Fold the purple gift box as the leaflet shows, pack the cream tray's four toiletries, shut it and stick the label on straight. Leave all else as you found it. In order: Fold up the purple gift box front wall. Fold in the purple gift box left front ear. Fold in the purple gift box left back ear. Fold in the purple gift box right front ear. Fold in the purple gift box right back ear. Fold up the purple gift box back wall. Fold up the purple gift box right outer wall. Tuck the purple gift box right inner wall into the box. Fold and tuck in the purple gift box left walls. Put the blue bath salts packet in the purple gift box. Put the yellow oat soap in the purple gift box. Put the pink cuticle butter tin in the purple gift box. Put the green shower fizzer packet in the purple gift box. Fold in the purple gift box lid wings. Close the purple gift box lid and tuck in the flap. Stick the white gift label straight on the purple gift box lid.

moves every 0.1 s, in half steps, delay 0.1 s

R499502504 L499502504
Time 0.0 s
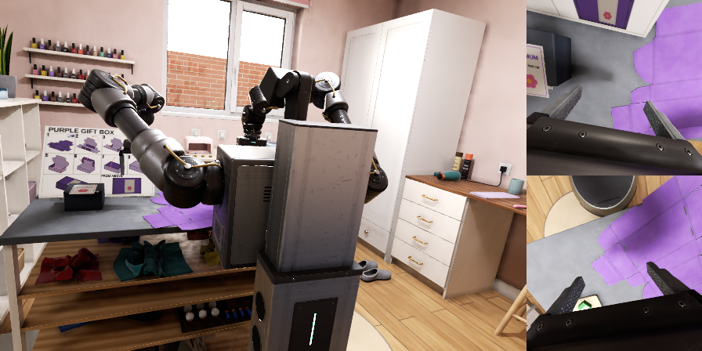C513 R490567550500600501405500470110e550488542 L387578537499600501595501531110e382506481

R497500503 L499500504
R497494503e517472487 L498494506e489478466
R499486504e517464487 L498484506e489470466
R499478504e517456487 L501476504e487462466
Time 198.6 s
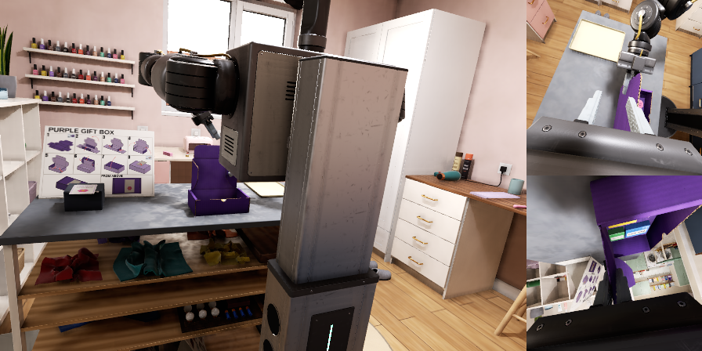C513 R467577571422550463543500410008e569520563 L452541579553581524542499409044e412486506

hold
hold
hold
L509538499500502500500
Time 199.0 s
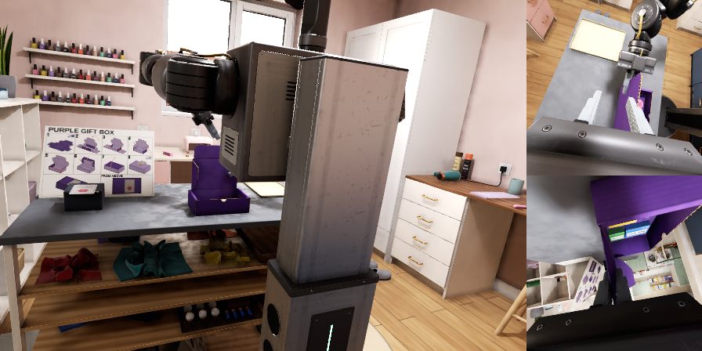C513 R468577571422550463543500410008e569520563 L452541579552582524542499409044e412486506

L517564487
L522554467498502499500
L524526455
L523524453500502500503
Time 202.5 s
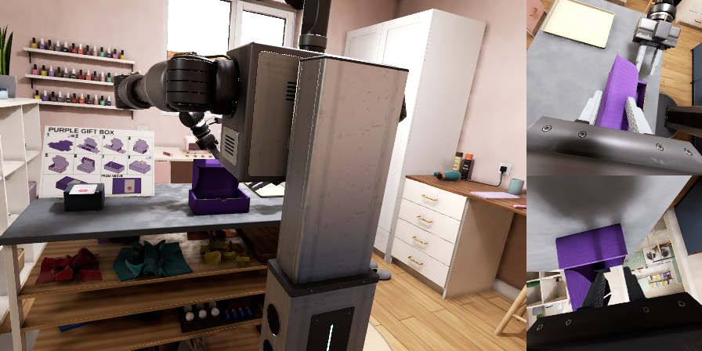C513 R492585555419547464541500409033e600526559 L460563563553582523541500409042e397505496

R474536495500506500500
R487532502 L502512505
R496528505 L510524489499504502500
R501528504 L516536472499506502500
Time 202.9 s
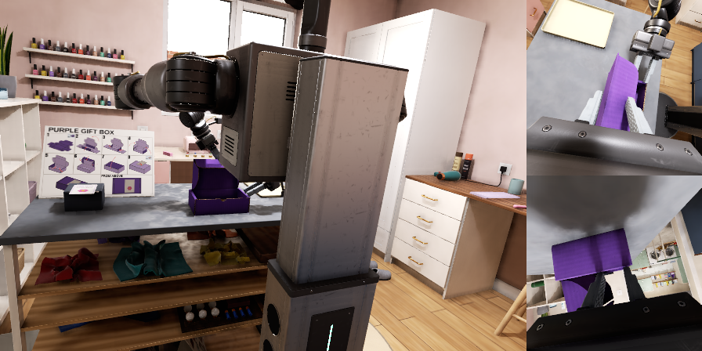C513 R488591553418546467538500407033e597531558 L460564562553582523540500409042e397505496

R501530503 L519546464498506499500
L517550470498504499507
L513556475
L509558480501500503508
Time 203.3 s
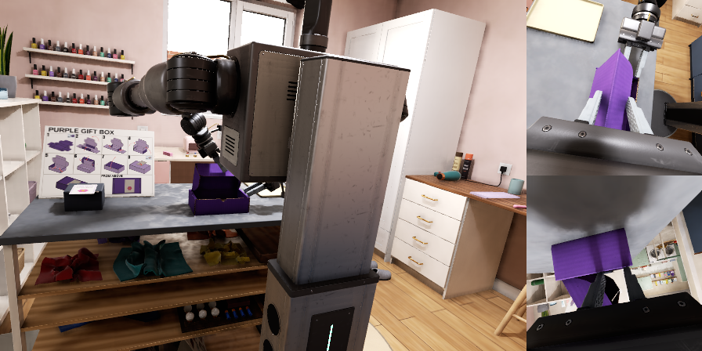C513 R488591553417545466538501407033e596532558 L464571554553582522537500407047e394510492

L507556486509500505500
L506552489516500508500
L505546493524500510500
L504542495528500512500
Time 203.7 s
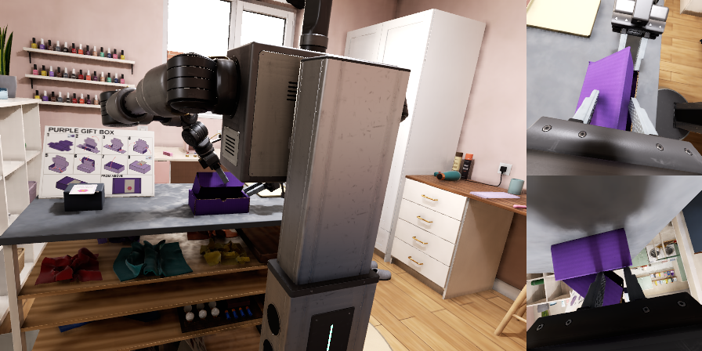C513 R488591553417545466538501407033e596532558 L466580549549581533537515408053e390520486

L503540499528500512500
L502538501526500511500
L502538501522500510500e482522466
L499534502518500509500
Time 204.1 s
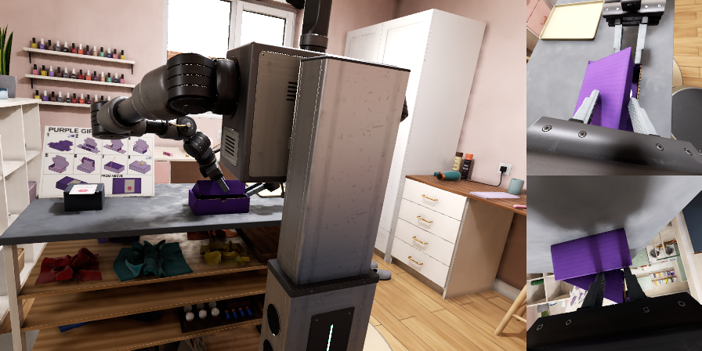C513 R488591553417545466538501407033e596532558 L467585546543577548535534413053e388526480

L499526504511500506500
hold
L497514509
hold
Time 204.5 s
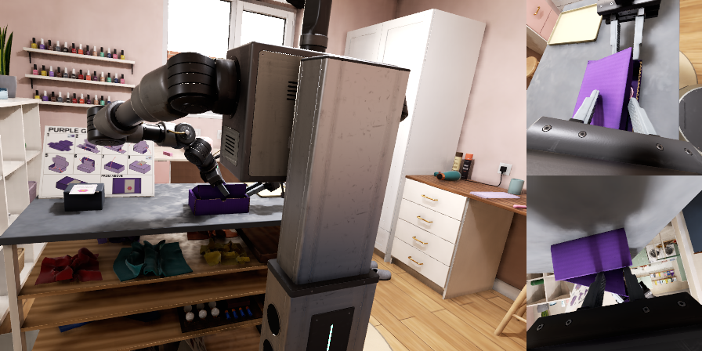C513 R488591553417545466538501407033e596532558 L467587546541574554534542416052e387529477

R506524506 L497514508494500500504
R526498516 L501516503484500497500
R548468525e569446503 L503516497473500493510
R561438532 L505514493468500489500
R567440528 L508512490466500488506
